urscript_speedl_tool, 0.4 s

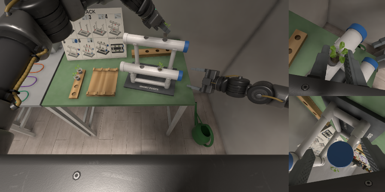R 248 536 440, -68 42 60, -14 72 -68, 80. L 99 352 582, 68 70 23, 31 1 -95, 26. Base. Head 0 59. Camera 663, 0 85 52, 100 0 0

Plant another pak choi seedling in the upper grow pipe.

speedl(in_tool([0.000, 0.000, 0.000, 0.00, 0.00, 0.00]), a=5) # right
rq_move(71) # right
speedl(in_tool([-0.003, 0.000, 0.012, -0.01, 0.00, 0.01]), a=5) # left
rq_move(199) # left
set_base([0.000, 0.000, 0.000])
set_head([0.00, 0.00])
